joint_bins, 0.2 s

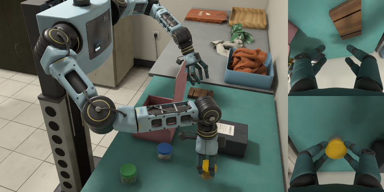R joints 55 31 -52 68 52 -87 -63, 598 -242 82, 14 0 -99, 1 100 0, 38, tips 19 -27 131, 19 27 131, -19 28 131, -19 -28 131. L joints 57 76 -77 121 56 -45 -61, 493 251 121, 52 -24 -82, 43 90 0, 50, tips 19 33 131, 19 -33 131, -19 -33 131, -19 33 131. Torso joints 735. Base. Camera 595 -898 767, -26 79 -55, 95 32 0

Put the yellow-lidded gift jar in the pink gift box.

116 151 136 176 136 112 147 52 128 128 128 128 128 128 128 128 128 128 128 128 128 128 128 128 128 128 128 114 128 128 128 128 128 128 128 128 128 128 128 128 128 128 128 128
